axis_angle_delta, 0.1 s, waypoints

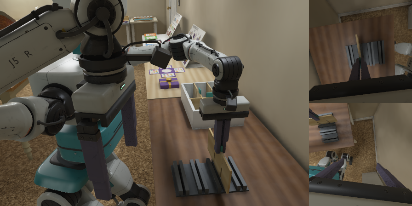R 307 -372 306, 0 0 -100, 0 -100 0, 128. L 501 -64 130, 0 0 -100, -96 -29 0, 5. Base. Camera 460 -678 592, -23 86 -45, 97 23 -5

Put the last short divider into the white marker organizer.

right position: 0.0 0.0 0.0
left position: -0.1 0.2 3.1; rotation: 0.26 0.09 0.96 0.7; gripper: 0.0
base: 0.0 0.0 0.0
